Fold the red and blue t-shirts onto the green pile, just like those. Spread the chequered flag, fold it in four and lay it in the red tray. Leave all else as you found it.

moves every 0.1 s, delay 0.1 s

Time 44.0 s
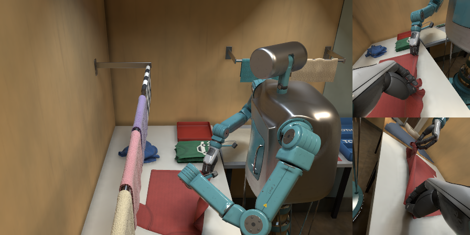C526 R541742580500600500437500423000t515544622i521556624m504555623e605686651 L529721513543590500524488404000t512456622i523446625m504445625e563691443

Rt504525487m501492497
R500502501i500481492
Ri500483492m500492497
Rt506524487i501483492
Rt506525487m500491497
R500503501m501491496
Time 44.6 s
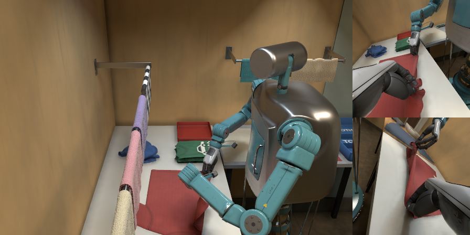C526 R541742580500600500437500423000t514546621i519552623m504555623e605686651 L529721513543590500524488404000t512456622i523446625m504445625e563691443

hold
Rt505524487m501491496
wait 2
R500501501500500499500
R499499502500499498500
R497495502500497497500
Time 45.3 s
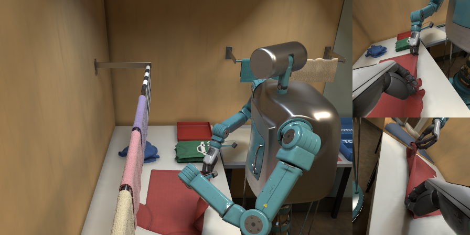C526 R541742580500600500437500423000t515547621i523551623m504554624e605685651 L529721513543590500524488404000t512456622i523446625m504445625e563691443

R495492503500495496500m501490496
R492489503500494495500i496484492
R490487504500494493500
R488486504499493492500 L499501501
R486487505499492491500
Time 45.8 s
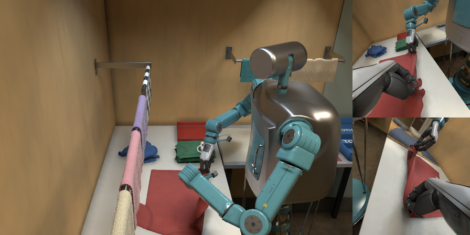C526 R538737582510600500444506417000t515547621i523551624m505554624e597683654 L529721513543590500524488404000t512456622i523446625m504445625e563691443

R484488505499492491500 L498501500
R484490504498492491500 L497501499
R485494502498492491500 L495501500500500499500
R487498502498493491500 L493503500500500497500
R489502502499494491500 L489506500500500495500
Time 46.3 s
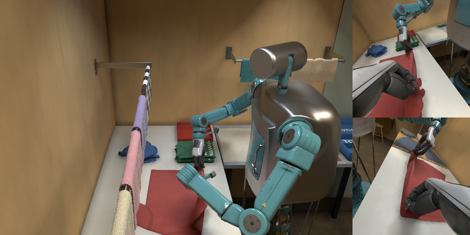C526 R531732584526597500459511410000t515548621i523552624m505554624e583682652 L527722514543590500524488404000t512456622i523446625m504445625e562691444

R491504501499495492500t504524487 L486510500500500495500
R492505500498495492500 L483512500500500495500
R492506501498495492500 L483514499500500495500
R492507501498495492500 L483514500501500495500
R492507500498495491500 L484514500501500495500
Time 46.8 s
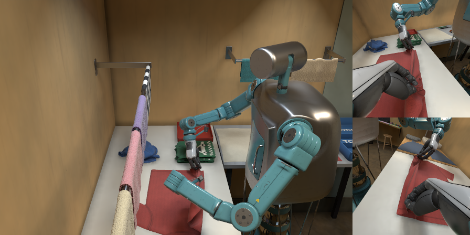C526 R527735584541591500470513405000t515548621i523552624m505554624e572685644 L519728514553585500522486403000t512456622i523446625m504445625e555689451

R492507500498495491500 L486514500500500494500
R493507500498496491500 L487514500500500494500
R494508500498496491500 L487514500500501494500
R494508500499496491500 L488514500500501494500
R495507500499497493500 L491512500500500495500
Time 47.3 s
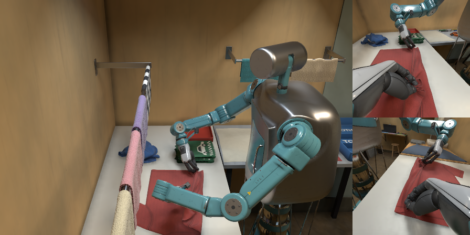C526 R524738584555584500479513403000t515548621i523552624m505554625e565686638 L513734514562579500520485403000t512456622i523446625m504445625e549687458

R495505500499498494500 L493510499500500496500
R497504500499498496500 L495507499500500497500
R498503500499498497500 L497505500500501498500
hold
hold
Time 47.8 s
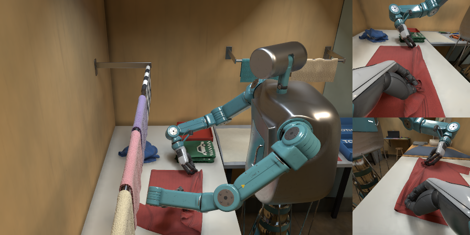C526 R522740585562578500484513402000t515548621i523552624m505554625e559687632 L510738513567574500518484403000t512456622i523446625m504445625e544683466

hold
R497498500
R493495500 L500501500
R491495500
R490498500
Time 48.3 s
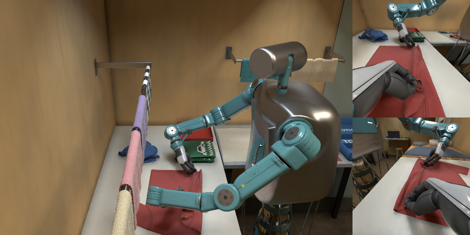C526 R521739585562578500484513402000t515548621i523552624m505554625e558686631 L510739513567575500518484403000t512456622i523446625m504445625e544683466

R490501501
R491502502
R494502501
hold
hold
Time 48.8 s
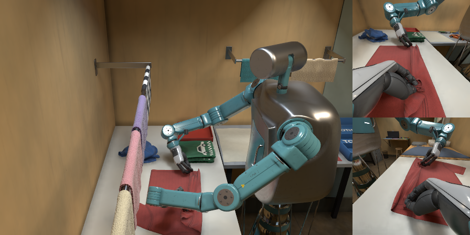C526 R517739585562578500484513402000t515548621i523552624m505554625e554685628 L510739513567575500518484403000t512456622i523446625m504445625e544683466

hold
Ri496483491
Rt503517491i497486493m500492496 L499500500t506478490i496516493m501509496
Rt501502499i497496499m500498499 Lt504493498i497505498m501503499
R499499501t500489502i497506501m500504500 L498499500t504508502i499496500m500496500
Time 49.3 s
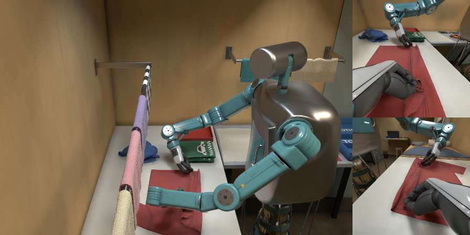C526 R517739585562579501484513402000t515548621i525551624m504555625e554685628 L510739513567575500518484403000t510456622i520446625m504444625e544683466

R498498501t500488503i497506501m500503500 L498499500t506507502i502497500m500499499
R497498501t500484503i500508501m500507501 L497498500t506513502i501492501m500494500
R497498500t500492502i500504501m500503501 L497498500t503507501i501496501m500498500
R496497499t500495500i500505500m500504500 L496497500t500507500i500494500m500494500
R495496499t500499500i499502500m500501500 L496497500t499501500i500499500m500498500
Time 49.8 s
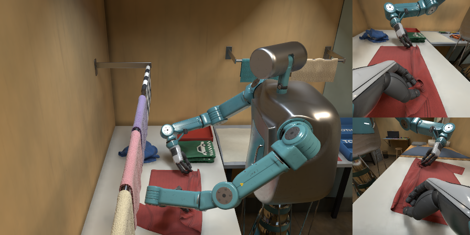C526 R515738585562578501484513402013t515532625i522560625m504561625e553684628 L508738513567575500518484403014t516469625i521439626m504439625e543682467

R495496500t500498500i500504500m500503500 L495496500t499503500i500496500m500495500
R495496500i500502500 L495496500t499501500i500498500m500498500
R495495500t500497500i500503500m500503500 L495495500t500504500i500496500m500496500
R494494500 L495494500500499500500t500503500
R494493500501503504500 L494492499499497504500
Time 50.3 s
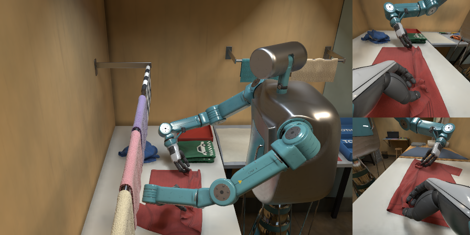C526 R513736585562579501484513402020t515529625i521564625m504564625e551683627 L506735513567575500518484403023t515472625i521434625m504434625e541680469

R494491500502505508500 L495491498498495508500
R495489501503506510500 L497490498497494511500
R494489501503507510500 L498489498497494511500
R494490501502507510500 L497489498498494511500
R494489500502507510500 L497490498498494511500
